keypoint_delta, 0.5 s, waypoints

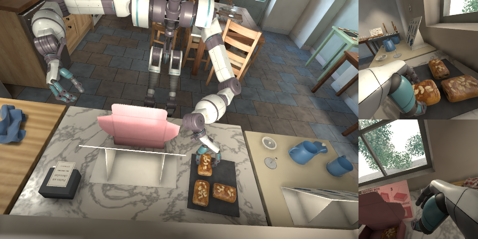R -383 646 656, 72 67 -18, -25 0 -97, 40, tips 21 27 153, 30 88 155, 6 88 154. L 291 852 462, -3 94 -35, -100 0 7, 55, tips 21 -20 153, 29 -95 154, 6 -96 154. Base. Camera 917, 13 75 65, 99 -17 0

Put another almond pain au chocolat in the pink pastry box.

R500500500498500496501500505t500500500i500500500m500500500 L488436545503500500491493480t500498500i500500501m500501500 B500500500
